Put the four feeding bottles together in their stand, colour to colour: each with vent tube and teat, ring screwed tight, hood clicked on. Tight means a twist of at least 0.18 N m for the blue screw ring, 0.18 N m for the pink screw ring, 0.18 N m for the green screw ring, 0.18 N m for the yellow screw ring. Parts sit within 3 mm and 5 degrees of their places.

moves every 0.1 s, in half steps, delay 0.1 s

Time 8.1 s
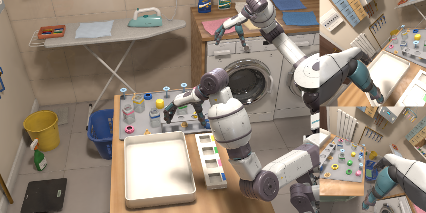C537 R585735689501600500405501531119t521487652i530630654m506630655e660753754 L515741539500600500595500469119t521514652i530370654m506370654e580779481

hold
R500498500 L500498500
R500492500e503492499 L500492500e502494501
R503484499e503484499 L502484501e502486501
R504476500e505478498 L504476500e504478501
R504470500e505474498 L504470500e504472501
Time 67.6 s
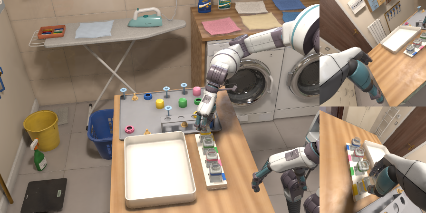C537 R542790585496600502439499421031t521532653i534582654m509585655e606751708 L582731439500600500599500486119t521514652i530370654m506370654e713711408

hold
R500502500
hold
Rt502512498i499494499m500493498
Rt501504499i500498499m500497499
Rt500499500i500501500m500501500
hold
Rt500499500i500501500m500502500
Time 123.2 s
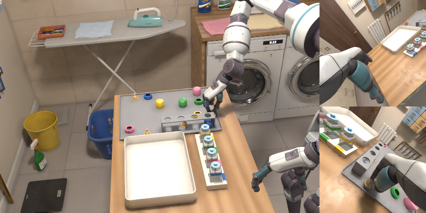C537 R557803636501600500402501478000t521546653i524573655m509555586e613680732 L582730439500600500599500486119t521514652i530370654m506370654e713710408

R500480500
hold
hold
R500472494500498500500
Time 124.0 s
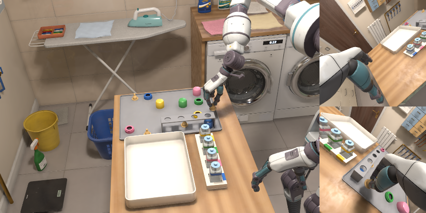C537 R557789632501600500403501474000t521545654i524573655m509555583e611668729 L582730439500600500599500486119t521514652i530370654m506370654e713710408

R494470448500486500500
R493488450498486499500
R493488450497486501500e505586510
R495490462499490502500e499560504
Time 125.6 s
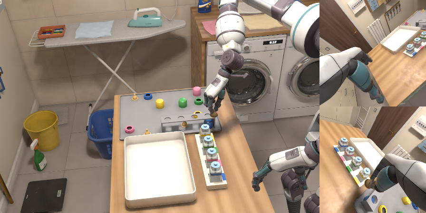C537 R553775594498600499418498443000t521545654i525573655m509555583e582659705 L582730440500600499599500486119t521514652i530370654m506370654e713711408

R489482389496470500500
R490486393495470502500
R491490394495472502500
R490494393496472500500e449484403
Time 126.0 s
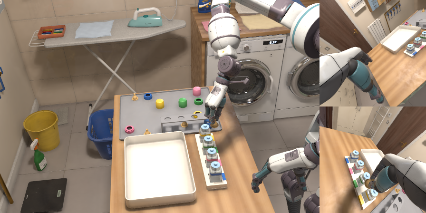C537 R550772571497600497432496427000t522545653i524572655m509555583e568651684 L582731439500600500599500486119t521514652i530370654m506370654e713711408

R486496392497470501500e455488406
R484498391497470503500e459490401
R486500392496472500500e464488398
R488498392496472500500
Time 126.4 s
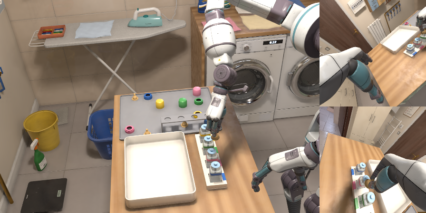C537 R548771548498600495449495414000t522545653i524572655m509555583e559647661 L582731439500600500599500486119t521514652i530370654m506370654e713711408

R485498394495472502500e475492403
R487510401496472500500e471530425
R487524427497480501500e470562461
R489532457497488501500e475570493
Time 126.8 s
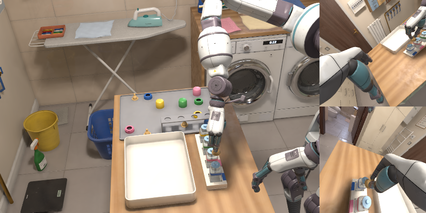C537 R546773525499600493467493406000t522545653i524572655m509555583e554650643 L582731439500600500599500486119t521514652i530370654m506370654e713711408

R493524484497494501500e484552507
R496508500e495526513
hold
hold
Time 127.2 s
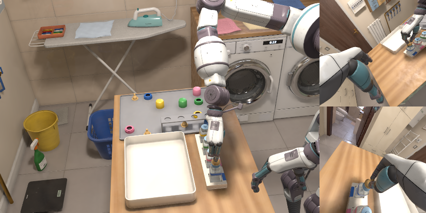C537 R545777522499600493471492405000t522545653i524572655m509555583e552656644 L582730439500600500599500486119t521514652i530370654m506370654e713711408

hold
hold
R497510501
R499520504
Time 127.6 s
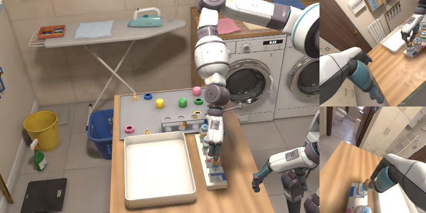C537 R545777522499600492471492405000t522545653i524572655m509555583e552657644 L582731439500600500599500486119t521514652i530370654m506370654e713711408

R500524504499500502500
R501522503
R500514500
hold
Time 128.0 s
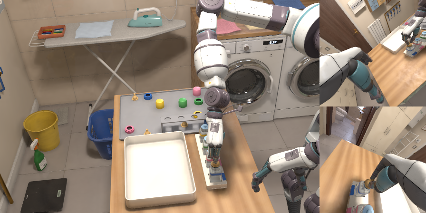C537 R545782523498600492471492405000t522545653i524572655m509555583e550663645 L582731439500600500599500486119t521514652i530370654m506370654e713711408

R500500500
hold
hold
hold
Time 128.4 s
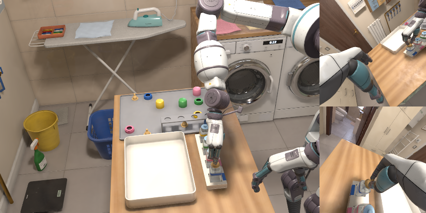C537 R545782522498600492471492405000t522545653i524572655m509555583e550663645 L582731439500600500599500486119t521514652i530370654m506370654e713711408

hold
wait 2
Rt500502499i500497499
Rt501500500i500499500
Rt500499500i500501500
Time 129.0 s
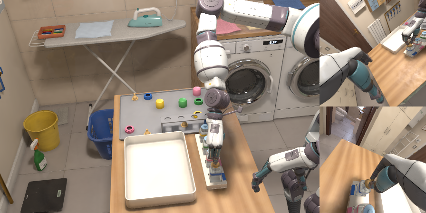C537 R545782523498600492471492405000t521544653i524573655m509555583e550663645 L582731439500600500599500486119t521514652i530370654m506370654e713711408

hold
Rt500499500i500501500
Rt500499500i500502500
Rt500496500i499504500
Rt500497500
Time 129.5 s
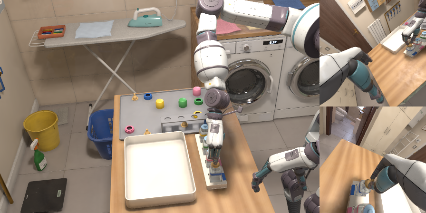C537 R545782523498600492471492405001t521543653i524575655m509555583e550663645 L582731439500600500599500486119t521514652i530370654m506370654e713711408

Rt500497500i500502500m500500503
hold
R502488501t500497500i500502500
R502468501t500497500m500500503
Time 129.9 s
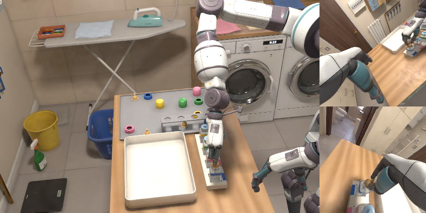C537 R545782523498600492471492405006t521540653i524577655m509555586e551662645 L582731439500600500599500486119t521514652i530370654m506370654e713711408

R500446500
R500434500m500500503
R500426500m500500503e523426496
R502422501e525432501
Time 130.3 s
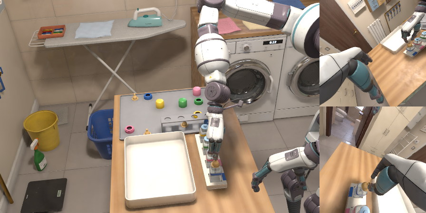C537 R545770523498600492471491405009t521537653i524579655m509555589e554650646 L582730439500600500599500486119t521514652i530370654m506370654e713711408

R502422501m500500503e528432506
R500420500e529436507
R500430500e524452509
R500442500e517472517
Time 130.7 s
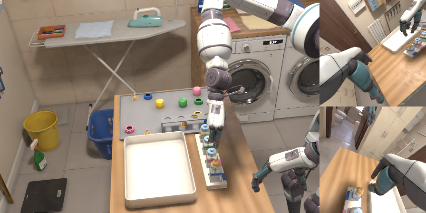C537 R545753523498600492471491405009t521537653i524579655m509554592e560638648 L582731439500600500599500486119t521514652i530370654m506370654e713711408

R500464500e508490514
Re503496508
hold
hold
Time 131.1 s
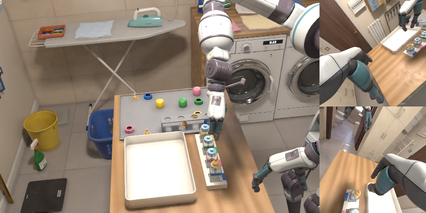C537 R545747523498600492471492405009t521537653i524579655m509554592e561636650 L582731439500600500599500486119t521514652i530370654m506370654e713711408

hold
hold
hold
R497498501
R493496506
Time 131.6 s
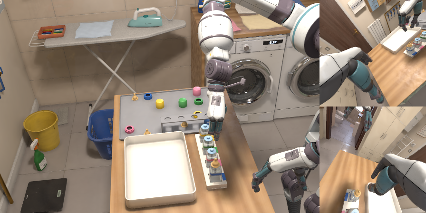C537 R545747523498600492471492405009t521537653i524579655m509554592e561636650 L582731439500600500599500486119t521514652i530370654m506370654e713711408

R488494510501502503500
R479490516500502504500
R472488522500502506500
R464484527499504508500
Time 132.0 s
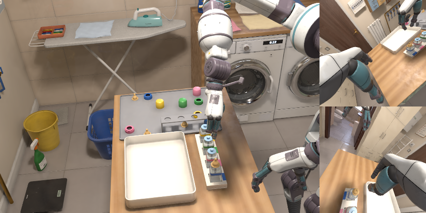C537 R541745525496600492470491405009t521537653i524579655m509554592e562635653 L582731439500600500599500486119t521514652i530370654m506370654e713711408

R459482536500504511500
R452476542500504511500
R448472546501506513500
R443470553501506513500
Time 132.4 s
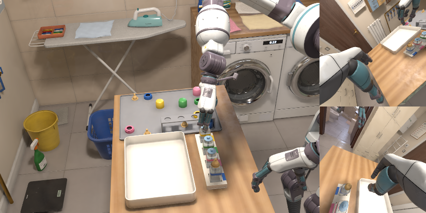C537 R532741533488599492468488406009t521537653i524579655m509554592e566633661 L582731439500600500599500486119t521514652i530370654m506370654e713711408

R438468560501506515500
R434462567500508517500
R433462575500510517500
R432458581502510518500
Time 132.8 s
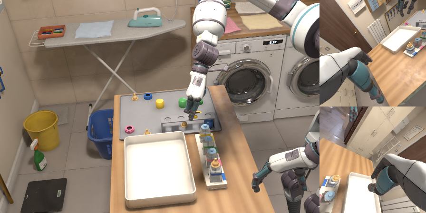C537 R518734546476597493465485408009t521537653i524579655m509554592e571633673 L582731439500600500599500486119t521514652i530370654m506370654e713711408

R434460588502510518500
R435458591502510518500
R437458598504510519500
R437456604503510520500
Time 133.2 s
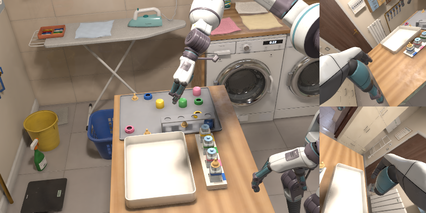C537 R504725565464593495461480410009t521537653i524579655m509554592e580633687 L582731439499600500599500486119t521514652i530370654m506370654e713711408

R441460610503512520500
R444464613502512518500
R447466615502512518500
R453470617504512519500
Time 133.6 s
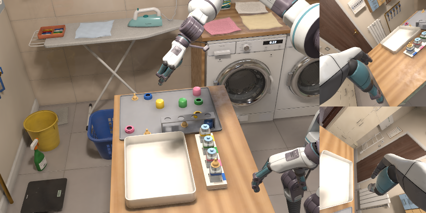C537 R491716588451587500457476413009t521537653i524579655m509554592e590639703 L582731439499600500599501486119t521514652i530370654m506370654e713711408

R459478617504512519500
R463482614502514518500
R468490612502514516500
R471496609503512514500e545562556
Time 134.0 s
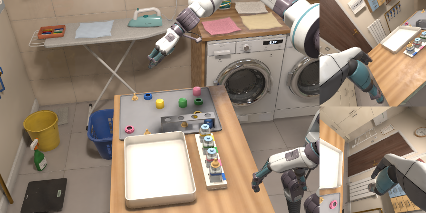C537 R482712613441580505453471417009t521537653i524579655m509554592e600652718 L582731439499600500599501486119t521514652i530370654m506370654e713711408

R475504604503512514500e543568551
R479512595503510514500e540580547
R482520585501510513500e536588541
R481524576502510511500e530590533
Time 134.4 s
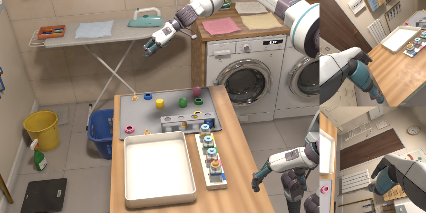C537 R477713634434574511450467420009t521537653i524579655m509554592e609668728 L582731439500600500599500486119t521514652i530370654m506370654e713711408

R483530566503508510500e522594528
R486540554501508509500e518602520
R486540542499508508500e515604512
R486540531499508508500e508602501
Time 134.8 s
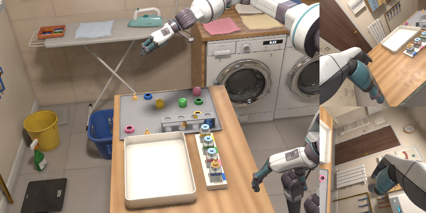C537 R473718647430570515448464422009t521537653i524579655m509554592e612683732 L582730439499600500599501486119t521514652i530370654m506370654e713711408

R484542520498508506500e500606494
R480536512495508502500e496602488
R479542509493512495500e487600478
R476540506490514492500e483596472
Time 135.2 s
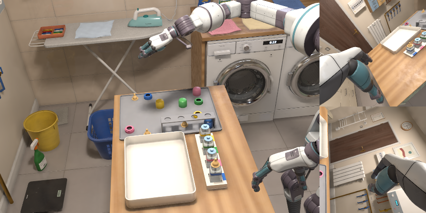C537 R469728652429568517444461427009t521537653i524579655m509554592e612709730 L582731439500600500599500486119t521514652i530370654m506370654e713711408

R476534501487514489500e477588465
R477540500487516484500e474582462
R479536494487516482500e468574456
R482534487486512480500e465564452
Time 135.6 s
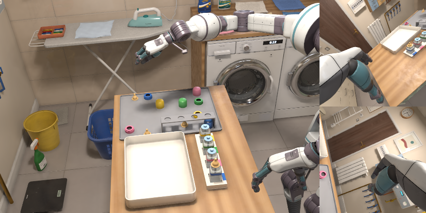C537 R465736652438576518433460437009t521537653i524579655m509554592e607726722 L582731439500600500599500486119t521514652i530370654m506370654e713711408

R483532478487510478500e463556452
R487534472488508476500e458550447
R489530462490506477500e459546446
R492522454490502477500e457538445
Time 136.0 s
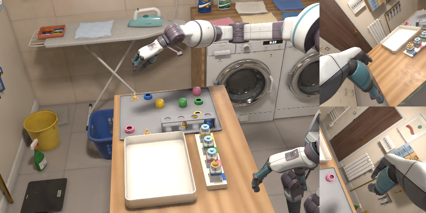C537 R462744647453587514423467446009t521537653i524579655m509554592e599737711 L582731439500600500599500486119t521514652i530370654m506370654e713711408

R496522449490500477500e457532445
R497518447492498477500e457526445
R500510444493496478500e457520445
R503508443495496479500e459516446
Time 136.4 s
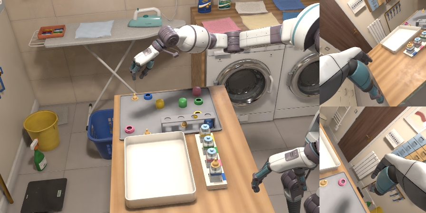C537 R462748637466594508419475447009t521537653i524579655m509554592e592742703 L582731439500600500599500486119t521514652i530370654m506370654e713711408

R504506444495494479500e462512449
R504502446496492481500e463506452
R507502449496492481500e466504455
R508500452496492483500e469502458
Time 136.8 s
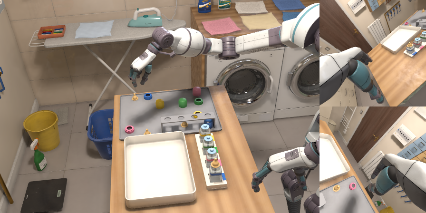C537 R463750624482598503418487444009t521537653i524579655m509554592e582744689 L582731439500600500599500486119t521514652i530370654m506370654e713711408

R509496454498490484500e470500461
R509494459499490487500e474498462
R510494463499492487500e476498467
R508492467500492489500e479494471
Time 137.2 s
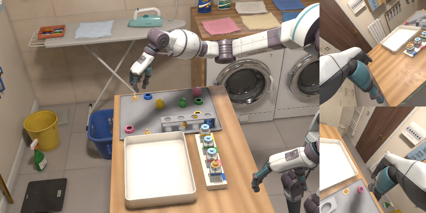C537 R466749614492600500421494439009t521537653i524579655m509554592e576744682 L582731439500600500599500486119t521514652i530370654m506370654e713711408

R509496471500492489500e482496474
R507494477498494493500
R505496482500496494500
R503498486500496496500
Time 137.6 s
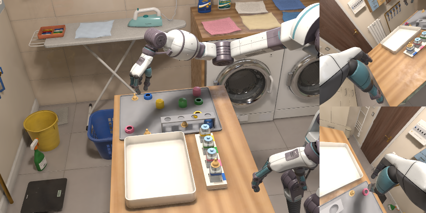C537 R468748609499600500424499435009t521537653i524579655m509554592e573743677 L582731439500600500599500486119t521514652i530370654m506370654e713711408

R502494490
R502498494499498497500
hold
hold
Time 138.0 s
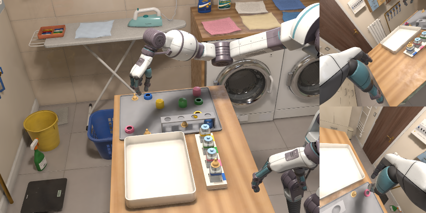C537 R468747607501600500425501433009t521537653i524579655m509554592e572743676 L582731439500600500599500486119t521514652i530370654m506370654e713711408

hold
Rt500499500i500501500
Rt500492502i500510502m499500508
Rt500476503i501524503m498506530
Rt500463501i504535501m498536553
Rt501462498i508535498m502563551
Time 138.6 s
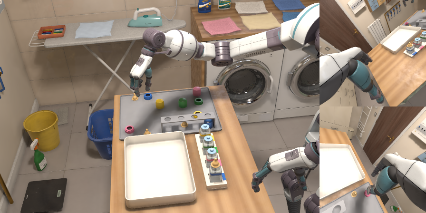C537 R468747607501600500425501433045t521516656i527602658m507561624e572743676 L582731439500600500599500486119t521514652i530370654m506370654e713711408

Rt500470496i505525496m503561530
Ri505515496m500538508
Rt500493498i503506498m500521500
Rm500511500
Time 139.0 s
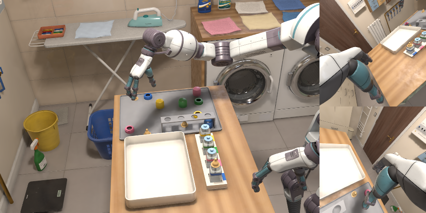C537 R468747607501600500425501433117t521487652i532624655m509623654e572743676 L582731439500600500599500486119t521514652i530370654m506370654e713711408

hold
R500508500500504500500t500507501i501500499m500492500
R500522500502510501500t500511501i500496499m500488500
R500540500500520500500t500513501i500493499m500488500
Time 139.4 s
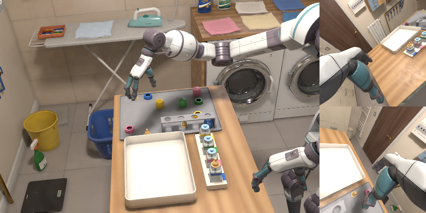C537 R468749607501600500423501436109t522493653i533623656m509622654e573744676 L582731439500600500599500486119t521514652i530370654m506370654e713711408

R500556500500528500500t500512500i500493498m500490500
R500568500500532500500t500511500i500493499m500490500
R500572500502534501500t500511500i500492500m500489500
R500572500502534501500t500511500i500490500m500489500
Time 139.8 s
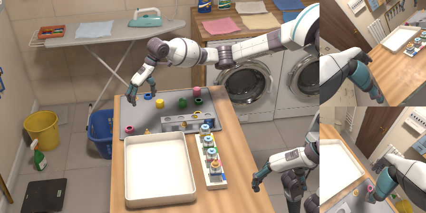C537 R468762607501600500411501455083t522507653i533613654m509609654e578751677 L582731439500600500599500486119t521514652i530370654m506370654e713711408

R502572501502534501500t500511500i500489500m500489500
R502572501500536500500t500511500i500489500m500489500
R501572498499536502500t500510500i500489500m500489500
R498572499501534503500t500509500i500489500m500495500
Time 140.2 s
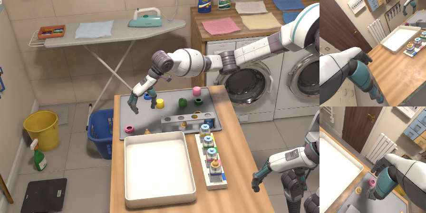C537 R468777607501600499402501479056t522520653i533599654m509595654e583759675 L582731439500600500599500486119t521514652i530370654m506370654e713711408

R500574500502534501500t500507500i500490500m500495500
R500572500502534501500t500501500i500496500m500496500
R500570500502534501500t500502500i500497500
R501566498502528501500t500504499i500498500m500497499
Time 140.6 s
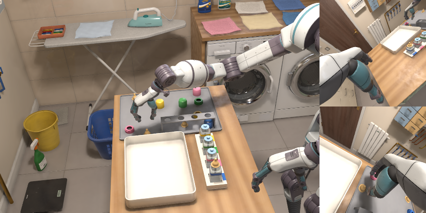C537 R468790607501600499400501501045t522525653i533591654m509590654e586764671 L582731439500600500599500486119t521514652i530370654m506370654e713711408

R500560500502518501500t500499500i501500500m500499500
R500540500502510501500t500501500i501500500m500499500
R500518500t500499500m500501500
Ri500499500m500501500
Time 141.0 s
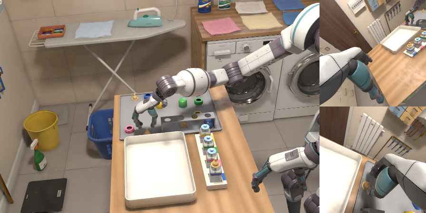C537 R468801607501600500401501513042t522527653i534590654m509588654e588770667 L582731439500600500599500486119t521514652i530370654m506370654e713711408

hold
hold
R500516500
R500530500
R501538498501498498500
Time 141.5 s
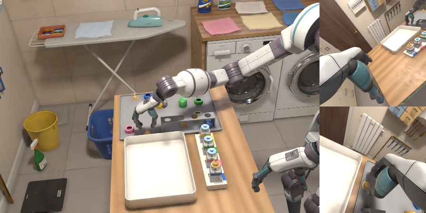C537 R468803607501600500401501513042t522527653i534589654m509589654e589771666 L582731439500600500599500486119t521514652i530370654m506370654e713711408

R501534498
R500532500
R499530502
R500516500
